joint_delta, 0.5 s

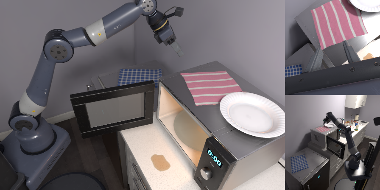R joints 56 40 25 -10 79 11, 395 -570 1364, 19 -59 -79, -93 -36 4, 50. Torso joints 568. Camera -360 -664 1761, 72 24 -65, 32 -95 0

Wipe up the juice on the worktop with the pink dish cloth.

R470585491446407615500
